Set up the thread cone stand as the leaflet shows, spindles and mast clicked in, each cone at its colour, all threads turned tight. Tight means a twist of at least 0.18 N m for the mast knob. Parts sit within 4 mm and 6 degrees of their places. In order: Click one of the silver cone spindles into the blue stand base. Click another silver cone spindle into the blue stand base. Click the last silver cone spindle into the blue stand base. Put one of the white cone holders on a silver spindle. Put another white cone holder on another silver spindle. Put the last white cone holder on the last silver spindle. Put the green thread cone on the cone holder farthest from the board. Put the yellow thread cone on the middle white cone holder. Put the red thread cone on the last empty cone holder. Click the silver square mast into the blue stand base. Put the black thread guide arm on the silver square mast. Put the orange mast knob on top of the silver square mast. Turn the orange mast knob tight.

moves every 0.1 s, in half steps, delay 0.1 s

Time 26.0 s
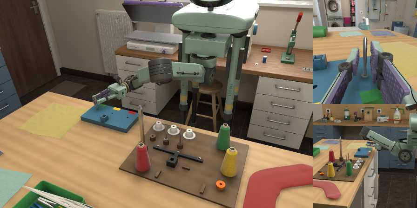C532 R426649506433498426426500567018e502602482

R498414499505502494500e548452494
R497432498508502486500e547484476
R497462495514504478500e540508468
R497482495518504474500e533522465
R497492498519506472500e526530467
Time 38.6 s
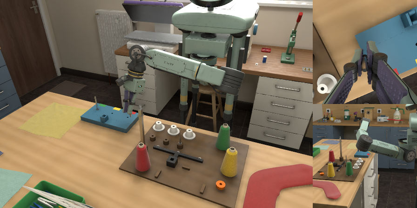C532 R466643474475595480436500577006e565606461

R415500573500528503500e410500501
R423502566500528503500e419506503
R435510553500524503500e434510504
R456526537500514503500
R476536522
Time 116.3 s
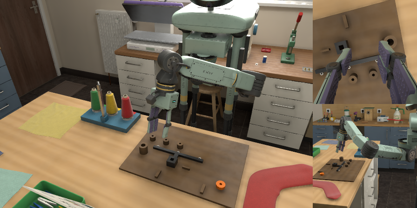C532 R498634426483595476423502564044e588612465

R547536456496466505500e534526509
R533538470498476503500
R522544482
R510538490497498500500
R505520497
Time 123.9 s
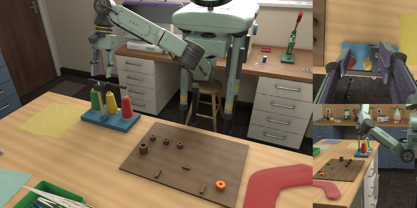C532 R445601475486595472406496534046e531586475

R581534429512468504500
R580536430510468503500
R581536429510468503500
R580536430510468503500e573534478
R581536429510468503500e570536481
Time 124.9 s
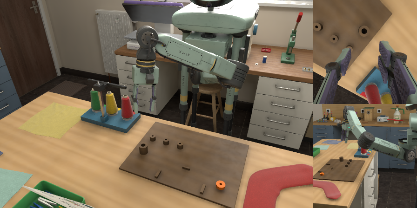C532 R487620438491598484404487475046e571601465

R578536429507466501500e549522503
R578536429507468501500
R578534429508468499500
R580534430508468499500
R579534432507468498500
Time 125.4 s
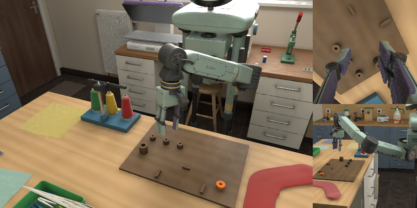C532 R506628421494599489415489449046e584605466

R580536430506468499500e524502508
R581536429506466499500e517496508
R581534429507466498500
R578534429507468498500
R577536431505468497500
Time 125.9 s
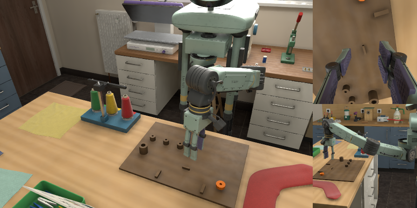C532 R529638401498600496436495423046e588607467

R567536441505470497500
R551536454504474498500
R535542469
R518544484498496499500
R505530494
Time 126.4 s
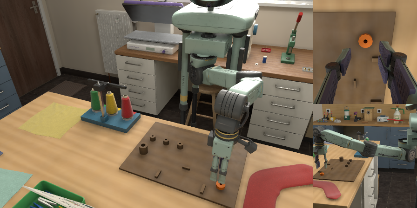C532 R546648387499600501456500410046e585612464

R500510497498500499500
hold
hold
R500516500
R502532501
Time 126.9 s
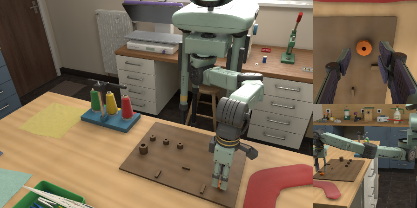C532 R546652386500600500456500410046e586613464

R502540501
R502534501
R499520502
hold
hold
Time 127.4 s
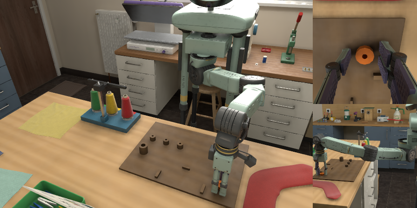C532 R547660387500600500456500410046e589617464

R500500500500500500460
R500500500500500500460
R500500500500500500460
R500500500500500500460
R500500500500500500465
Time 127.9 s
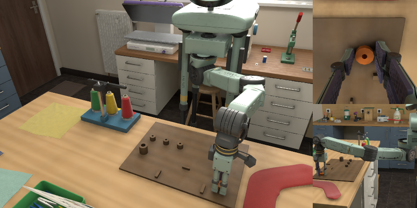C532 R546660387500600500456500410031e589617464

hold
hold
hold
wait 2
R495476503
R486454512
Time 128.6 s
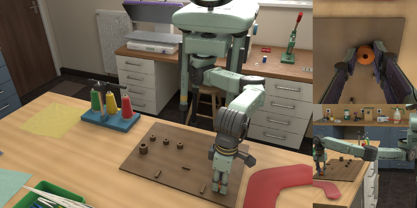C532 R546660387500600500456500410027e589617464

R463446532500504500500
R442452551500508500500
R428460563500510500500
R424462568501510498500
R421464568503510500500
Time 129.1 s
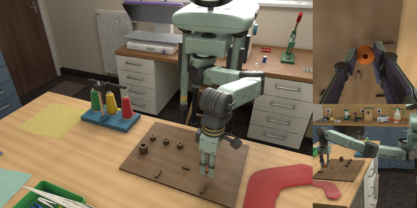C532 R535648396500600499452499412027e588611466

R421464568502510501500
R421464568502510501500
R423464566502510501500e471484495
R423464566502510501500e464482494
R421464568502510501500e462482496
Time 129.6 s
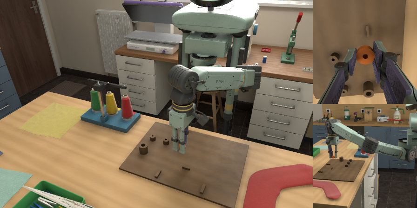C532 R517640412500600499445500416027e583605466

R423464566502510501500
R423464566500510500500
R423466566501510498500
R423464566502510501500
R423464566502510501500
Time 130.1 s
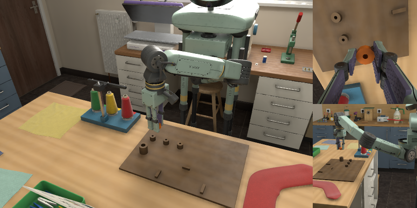C532 R494629431501600500437500422027e572599465

R421464568500510500500
R423464566500510500500
R423464566500510500500
R423464566502508501500e429482513
R421464568502510501500e425484515
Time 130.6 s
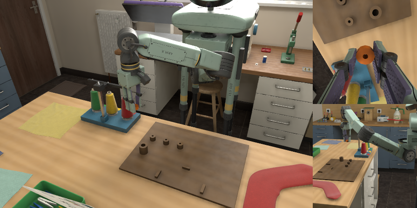C532 R476621447501600500431500428027e555592467

R423464566499510502500e426484520
R421464568499510502500
R425466566500508500500
R430468560500508500500
R443476550499508502500
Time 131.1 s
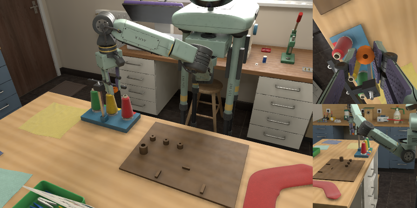C532 R453610467501600500424501435027e534587474

R460482535500506503500
R478490518
hold
R500500500
hold
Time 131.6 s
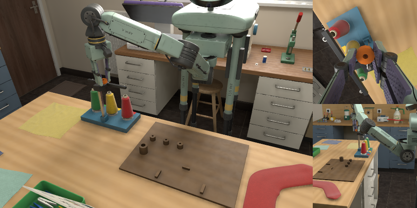C532 R444606474500600500422500438027e524585479

R499500502500498500500
R492500507500488500500
R483500515500476500500e482502506
R474500523499464502500e473504509
R469500527499460502500e470504512
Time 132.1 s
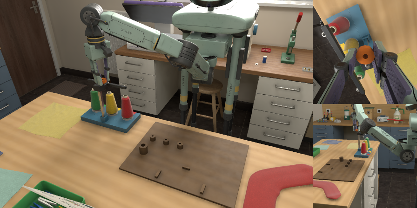C532 R443606475500600500426500433027e523585479

R473500522499464502500e475500513
R483500515500472500500e483498509
R491502508500482500500
R496504505500488500500
R499506502500490500500
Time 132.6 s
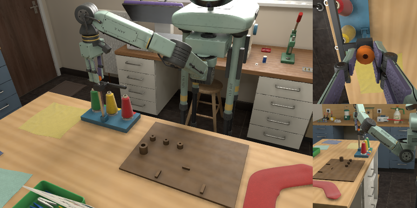C532 R436606481499600499450499414027e517586482

R500506500500492500500
R500506500501492498500
R500506500501490498500
R500508500500488500500
R500510500500488500500
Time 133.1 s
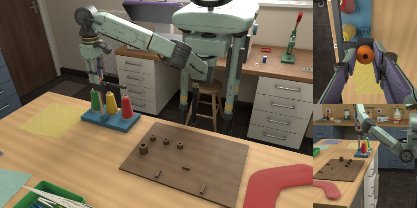C532 R436608481500600500458500409027e517586482

R500512500500488500500
R500512500500488500500
hold
hold
hold
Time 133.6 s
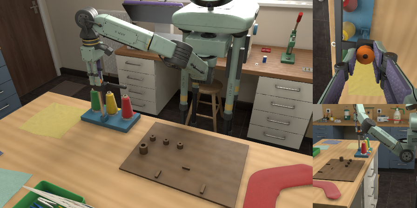C532 R436609481500600499467499406027e518586481

R500504500501546498500
R500504500501592498500
R500504500500612500500
R502504501500612500500
R500504500500612500500
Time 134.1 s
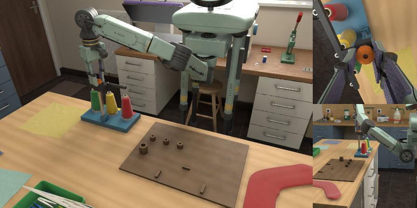C532 R436610481500600500424499435027e517588480

R500504500500614500500e495508496
R500504500500616500500
R500504500500616500500e501500498
R500504500500614500500
R500504500500616500500e503498500
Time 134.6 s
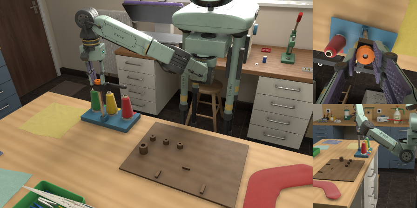C532 R436610481500600500402500520027e516590479

R500504500498616499500
R500504500498612499500e500500500
R500504500500616500500e500498500
R500504500500614500500
R500504500498618499500e500500500
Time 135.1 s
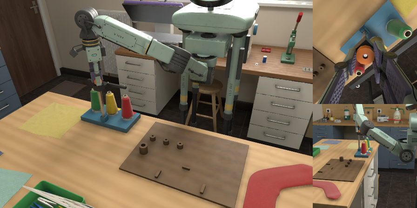C532 R436610481500600500476500597027e516590479

R500504500498616499500
R502504501500614500500e503498500
R502504501500614500500
R502504501498616499500e503498500
R502504501498618499500e500498500
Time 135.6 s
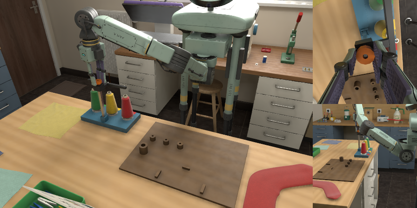C532 R436610481499600500571500571027e516591479

R502504501500616500500e503498500
R502504501500616500500
R502504501500614500500e501500498
R502504501500614500500
R502504501500616500500e501498498
